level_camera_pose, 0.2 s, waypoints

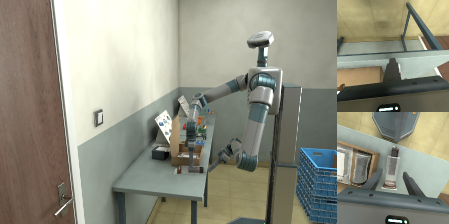R 149 700 1544, 0 100 0, -8 0 -100, 75. L 278 751 1536, -67 74 5, -8 0 -100, 0. Base. Camera 775, 0 21 98, 100 1 0
R537675636500600500492500400075 L570688634433574505492500400000 B500500500

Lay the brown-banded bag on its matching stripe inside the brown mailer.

R537681636 L569688634433574505492500400000
